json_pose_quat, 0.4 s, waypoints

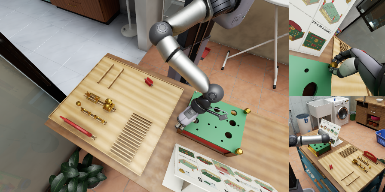R 379 -492 117, 1 0 -100, 0 -100 0, 16, tips 12 25 104, 20 52 105, 5 55 105, -9 36 47. Base. Camera 466 -730 748, -43 23 -88, 51 86 -3
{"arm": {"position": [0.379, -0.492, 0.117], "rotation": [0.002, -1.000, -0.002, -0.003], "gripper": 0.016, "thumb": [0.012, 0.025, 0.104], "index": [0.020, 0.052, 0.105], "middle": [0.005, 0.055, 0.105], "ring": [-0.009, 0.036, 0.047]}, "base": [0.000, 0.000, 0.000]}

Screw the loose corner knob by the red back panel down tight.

{"arm": {"rotation": [0.007, -0.988, -0.157, -0.003], "gripper": 0.022, "thumb": [0.011, 0.021, 0.104], "index": [0.020, 0.055, 0.105], "middle": [0.006, 0.059, 0.105]}}
